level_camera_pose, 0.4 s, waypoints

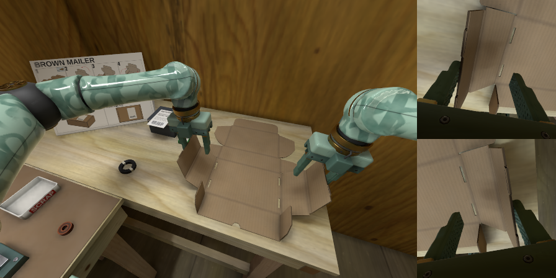R 272 367 259, -11 99 6, 94 12 -31, 64. L -38 368 362, 12 99 -3, 94 -12 -32, 64. Base. Head 16 42. Camera 479, 0 67 74, 100 0 0
R568592315489599506594512469064 L490592340512599497594488468064 B500500500 E500500

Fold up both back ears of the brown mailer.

R581597328494600504595507469064 L488597359508600498595492468064
